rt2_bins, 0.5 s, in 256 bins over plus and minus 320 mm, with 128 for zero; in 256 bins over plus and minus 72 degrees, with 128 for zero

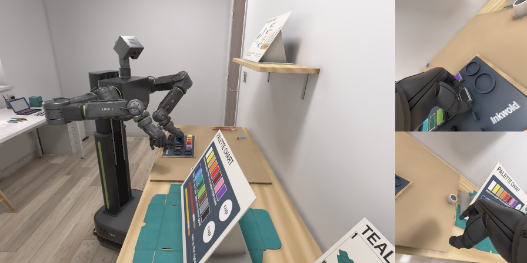R 461 -340 139, 0 0 -100, 100 2 0, 27, tips 12 12 105, 13 66 106, 5 37 62, -9 34 56, -18 33 50. L 434 -82 36, 0 0 -100, -93 -36 0, 15, tips 13 -20 104, 13 -57 105, 5 -38 53, -8 -35 47, -18 -35 42. Base. Camera 921 -1113 563, -32 88 -36, 94 35 3

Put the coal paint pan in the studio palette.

0 128 128 128 128 128 128 171 128 128 128 128 128 128 128 128 128 128 128 128 128 128 128 129 129 127 128 128 128 254 128 128 128 128 128 128 128 128 128 128 128 128 128 128 128 128 128 128
